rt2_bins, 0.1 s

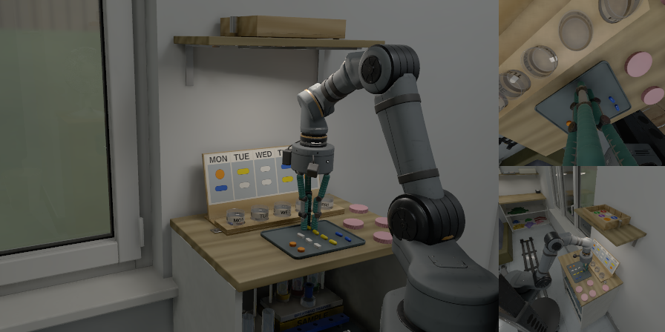R 339 -390 819, 0 0 -100, -62 -79 0, 14. Base. Camera 183 742 1253, 26 -93 -25, -96 -27 2

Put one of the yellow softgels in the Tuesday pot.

0 135 127 134 128 128 128 232 128 128 128
